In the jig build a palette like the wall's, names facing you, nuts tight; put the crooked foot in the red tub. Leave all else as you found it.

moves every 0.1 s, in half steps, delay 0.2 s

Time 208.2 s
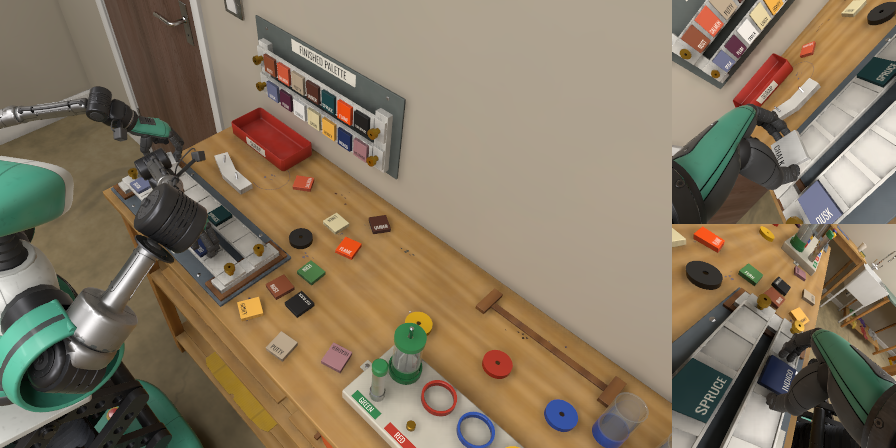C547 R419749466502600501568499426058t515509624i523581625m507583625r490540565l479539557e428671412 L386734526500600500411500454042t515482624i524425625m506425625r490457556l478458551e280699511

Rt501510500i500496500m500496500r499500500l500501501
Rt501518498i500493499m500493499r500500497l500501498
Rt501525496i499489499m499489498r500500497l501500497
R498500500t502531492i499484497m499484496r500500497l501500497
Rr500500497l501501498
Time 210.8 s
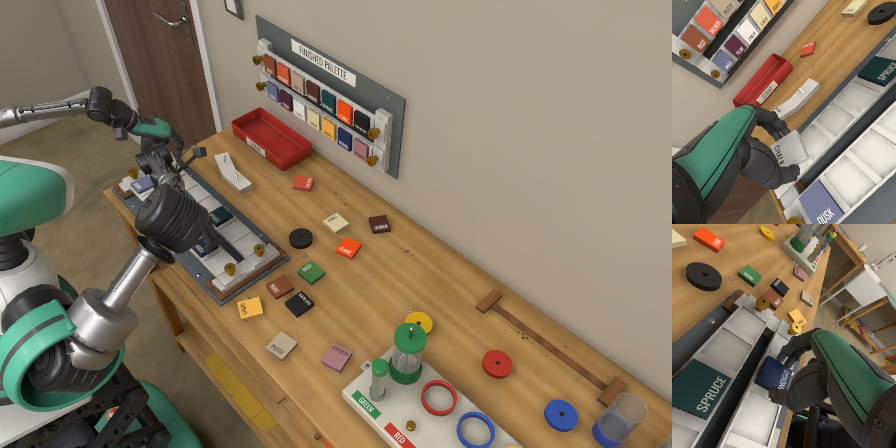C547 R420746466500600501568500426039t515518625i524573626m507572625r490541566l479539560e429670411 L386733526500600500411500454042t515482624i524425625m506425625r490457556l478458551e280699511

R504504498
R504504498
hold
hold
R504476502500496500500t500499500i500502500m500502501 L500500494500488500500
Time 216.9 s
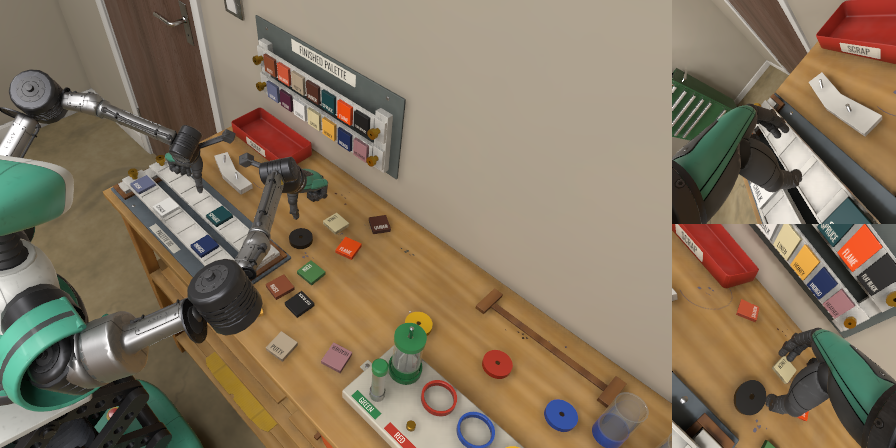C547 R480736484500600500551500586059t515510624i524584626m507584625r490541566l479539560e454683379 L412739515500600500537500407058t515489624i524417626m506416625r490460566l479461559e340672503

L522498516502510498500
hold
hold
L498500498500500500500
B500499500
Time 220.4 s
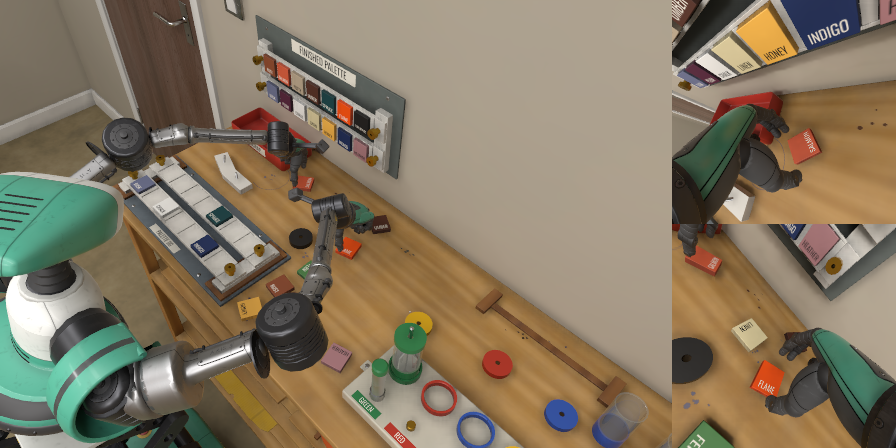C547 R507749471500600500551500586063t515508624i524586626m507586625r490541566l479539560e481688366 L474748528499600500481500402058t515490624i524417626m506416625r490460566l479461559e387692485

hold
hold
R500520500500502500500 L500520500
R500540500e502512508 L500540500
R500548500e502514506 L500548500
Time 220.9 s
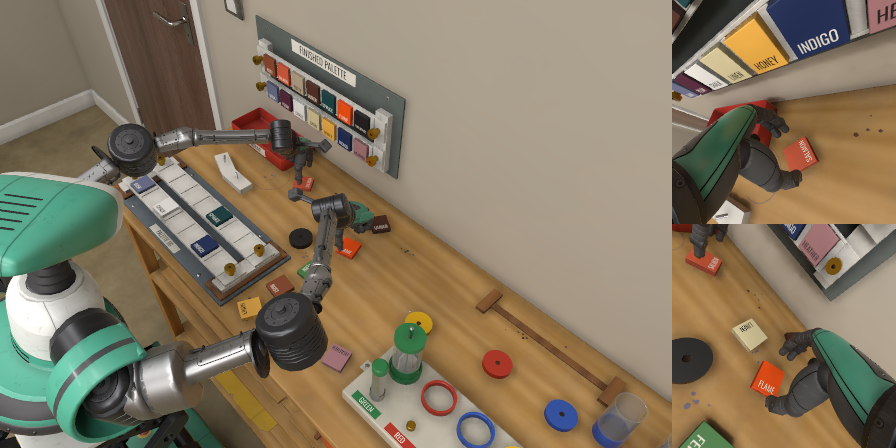C547 R507749471500600500551500586063t515508624i524586626m507586625r490541566l479539560e481688366 L476749530500600500478500402058t515490624i524417626m506416625r490460566l479461559e387694485

R502538500e502512506 L500538500502498498500
R500520500e500504504 L498520500
hold
hold
Rt500504500i500499500m500497500 Lt500497500i500502500m500503500
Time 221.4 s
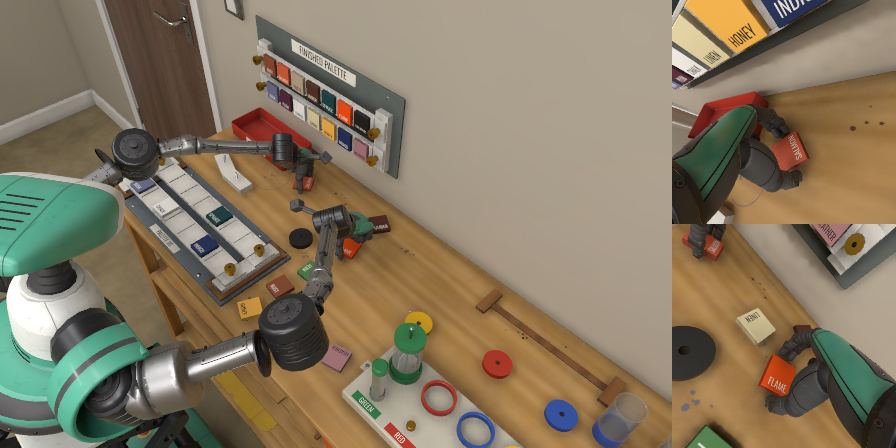C547 R507758471500600500552500586063t515508624i524586626m507586625r490541566l479539560e482690368 L476758530501600501479501402058t515490624i524417626m506416625r490460566l479461559e387697485

Rt500509500i500493500m500492500 Lt500492500i500507500m500509500
R500500500t500511500i500489500m500489500 Lt500493500i500507500m500508500
Rt500504500i500490500m500495500 Lt501490499i500504499m500504499r500500499l500500499
Rt500498500i500499500m499500500 Lt502477495i499511498m500510497r500500497l500500498
Rt501514498i499495499m499494498r500500499l500500499 Lt503465489i498517496m500516494l501500497
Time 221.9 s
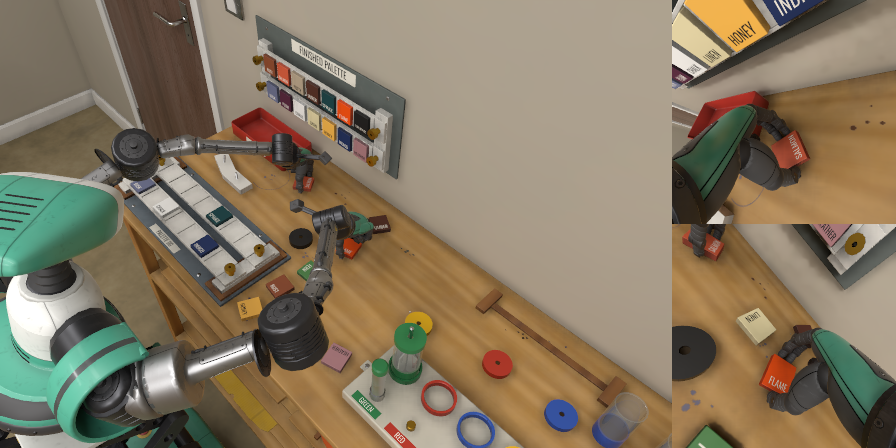C547 R507758471500600500552500586048t515515624i524578626m507578625r490541566l479539560e482690368 L476758530501600501479501402045t515484624i524423626m506423626r490460566l479461559e387697485

Rt502530493i498488497m499487496r500500497l501500497 L500500500t503465489i498519496m500518494r500500497
Rt504539489i498482496m500482495 Lt503465489i498520496m499520494r500500497l501499497
Rt503535490m500483495r500500497l501501497 Lt502466489m499519494r500500497
Rt503534490m500482495r500500497l501500497 Lt502468490i499517496m499517495r500500497l500500498
Rt502530492i499484497m500484496l500500498 Lt501472492i500514497m500513496r500500497l500500498
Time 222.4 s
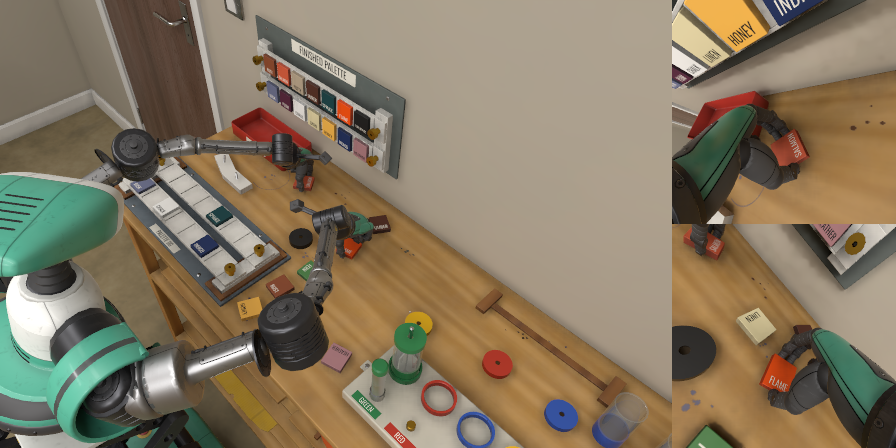C547 R507758471500600500552500586045t515517624i524577625m506577625r490541563l479539557e482690368 L476758530501600501479501402041t516480624i523425625m506425625r490460562l479461555e387697485

Rt502526494i499486498m500486497r500500497l500500498 Lt501475494i500512498m500511497l500500498
Rt502523495i499487498m499488497l500500498 Lt501478495i499511498r500499497l500499498
Rt501520496i499489499m499489498r500501497l500501498 Lt501480496i499510499m500510498
Rt501517497i499490499m499490498l500501498 Lt501481496i499509499m500509498l500499499
Rt501516497i499491499m500491498r500501498 Lt501482496r499499499l500499499
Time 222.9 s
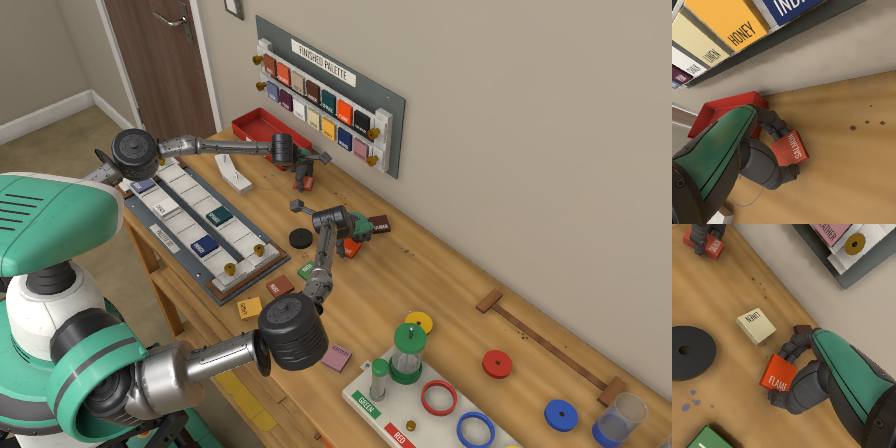C547 R507758471500600500552500586045t515517624i524577625m506577625r490540559l479539553e482690368 L476758530501600501479501402041t515481624i524425625m506425625r491459557l479460552e387697485

Rt501515497r500501498l500501499 Li499508498
R500496500 L498496500500502500500t501481496i499509498r499499499
R498472500t501518497r499501499l500501499 L492478498500504500500t502480495i499510498m499510497r500498499l500499500
R492446502500502500500t502521496i499490498m500490497r499501499 L484460498500512500500t502477495i499511498m499512497
R466428505500506500500t502522496i499489498m500489497 L458460499500530500500t502476494i499512498
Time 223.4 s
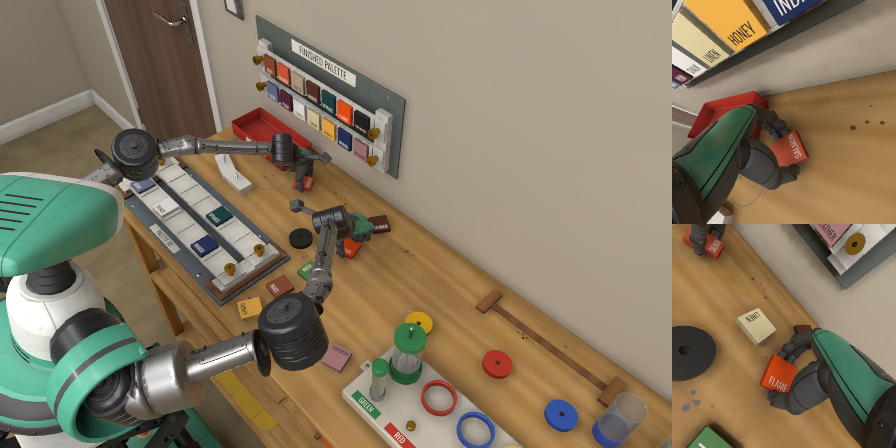C547 R507758471500600500552500586046t515516624i524577626m506577625r490542556l478541551e481690368 L475757530500600501478501402042t515481624i524424625m507424625r490458556l478459551e386696486

R434430507500508500500 L430478495500552500500t502475494e385458566
R404452512500510500500t502523495 L406488493500568500500e355468570
R388480514498512500500e478458522 L398490492498576500500e345486558
R384498514498514500500e475462534 L396490492498578500500t502476494e347506544
R384498516498514500500e473466540 L398486492498580500500e356518530
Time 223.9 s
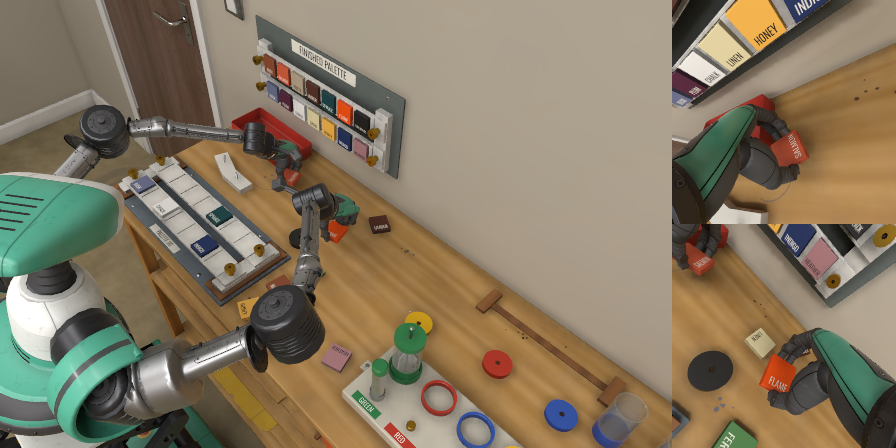C547 R492743473500600501557500582046t515516624i524577626m507577625r490543556l478542551e478681369 L460751529501600502442502418041t515481624i524424625m506424625r490457556l478458551e358688500

R384502514498514500500e471472542 L396490490498580502500e368532514
R384498516500514500500e465472551 L396486492498580500500e384534504
R382502514500514500500t502522496e461478557 L396490492498582500500e400536496
R384498516500514502500e457478557 L398486494498582500500
R388500514500512502500 L398488492498580502500
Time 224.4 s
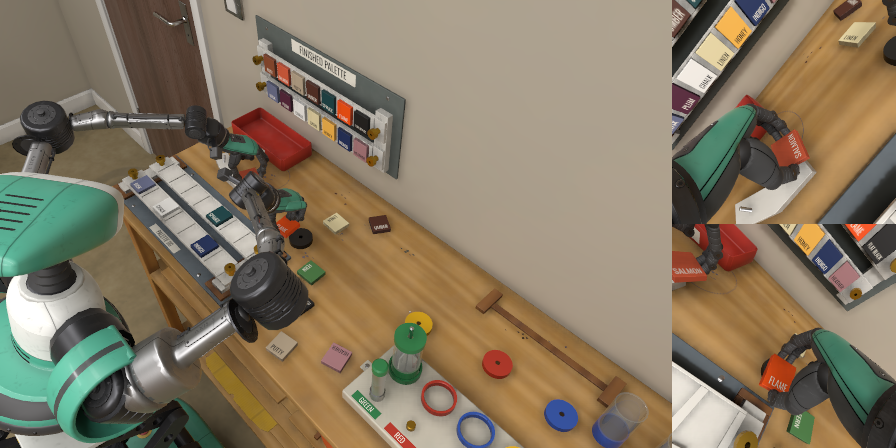C547 R463743477500600500567500574046t515516624i524577626m507577625r490543556l478542551e470673381 L434748526501600501403501474041t515481624i524424625m506424625r490457556l478458551e325695504

R398498514500512500500 L398488492498580502500
R420500509498508500500 L398488492498580500500
R446502507498506500500t502521496i499490498m499490498 L402488492498576500500
R474510502 L416490491498566502500
R492518500 L432492493498554502500
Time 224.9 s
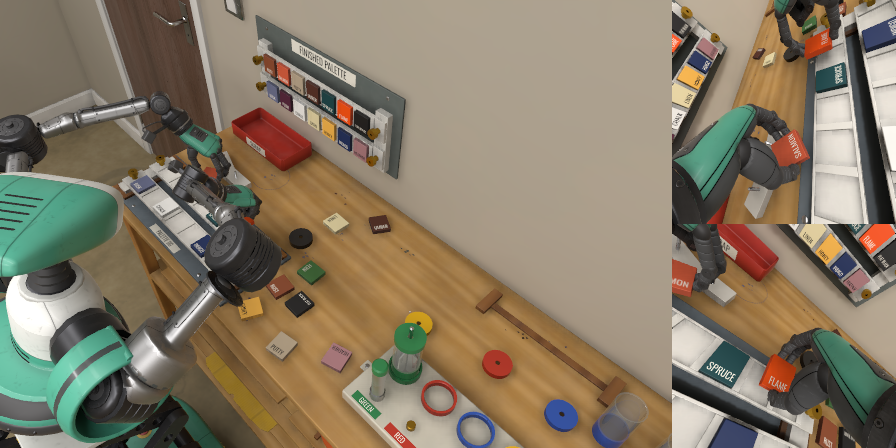C547 R438743480500600500574500567046t515516624i524577625m507577625r490543556l478542551e460670393 L408745524501600501410501543041t515481624i524424625m506424625r490457556l478458551e312701501

R500514498 L452496497498540502500
R500506498 L468498499498526502500
L484508498500514502500
L494518500
L498516500
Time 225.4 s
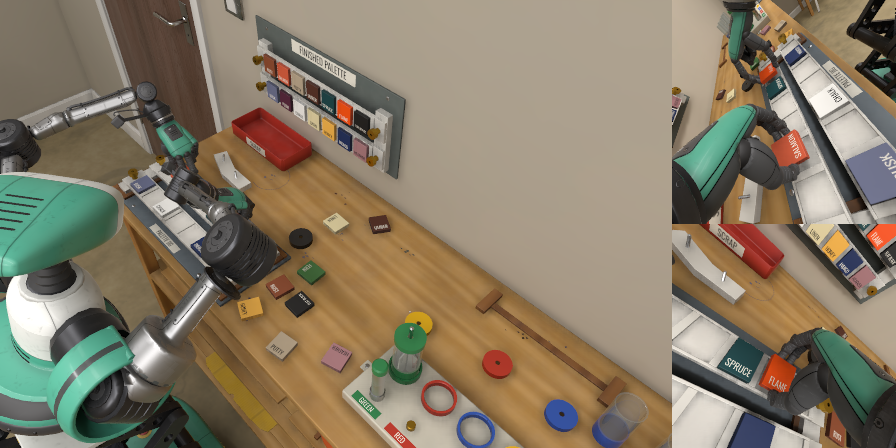C547 R435746480500600499575500567046t515516624i524577625m506577625r490543556l478542551e459671394 L395743523501600500431500573041t515481624i524424625m506424625r490457556l478458551e310702500

hold
hold
hold
R500502498502498500500 L498502498500500498500
R498506496e498496498 L496506496
R498508498500498498500 L496506498498500498500e494496498
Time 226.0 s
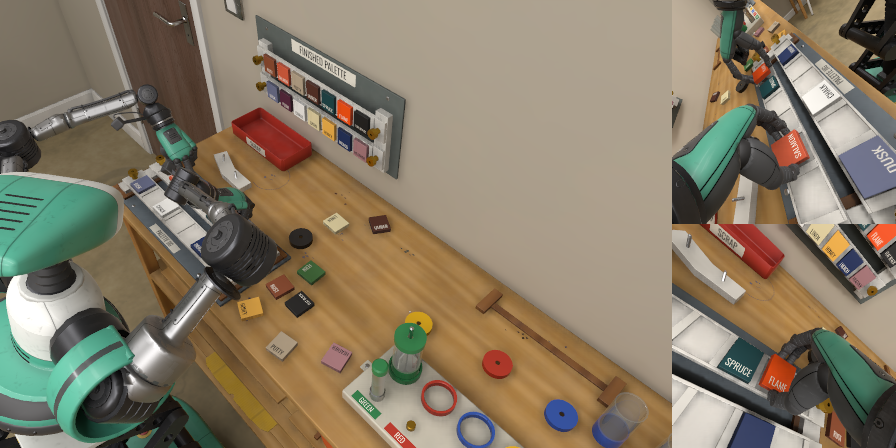C547 R435746480500600499574500567046t515516624i524577625m506577625r490543556l478542551e459671394 L394746523500600500432500573041t515481624i524424625m506424625r490457556l478458551e310703500

R500506498500498498500 L498504498
R500506500 L500502500
R500508498t501517497i499492499m500492498 L500506498t501483497i499509499m500509498
R500506500t500506500i500497500m500497500 L500506500t500494499i500503499m500503499
R500504500t500499500i500501500m500501500 L500506500t500501500i500499500m500499500
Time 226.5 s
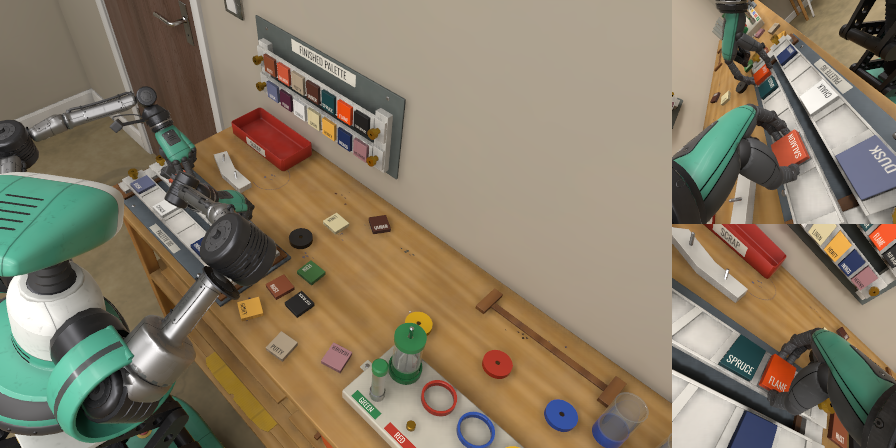C547 R435748480501600500573499568046t515516624i524577625m506577625r490543556l478542551e459671394 L394748523501600500432501573041t515481624i524424625m506424625r490457556l478458551e309702500

Rt500499500i500501500 Lt500501500i500499500m500499500
Rt500499500i500502500m500503500 Lt500502500i500498500m500499500
Rt500499500i500503500m500503500 Lt500503500i500498500m500498500
Rt500496500i500505500m500507501r500499501l500499501 L498504500500500500500t500507500i500496500m500496500r500501501l500501501
Rt500496500m500507501r500499502 Lt500508500m500495500r500501502l500500503
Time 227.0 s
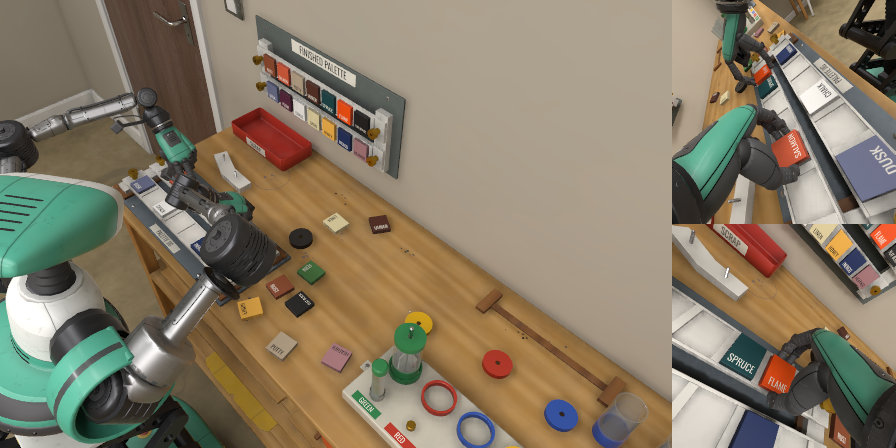C547 R435748480501600500573499568051t515513624i524579625m506578625r490543556l478542551e459671394 L394748523501600500432501574046t515482624i524421625m506421625r490457556l478458551e309702500

Rt500497500m500503500r500500505l500499504 Li500498500m500497500r500502506l500501504
Rt500499500r500499504 Lt500506501m500498500r500501504l501502506
Rt500501500m500499500r500499507l501499506 L502500498500500502500t500501500r500502506
L506498494t500498500r500501505l500500502
Rr500499504l501499504 L506498494t500493500i500505500m500505500l501501502
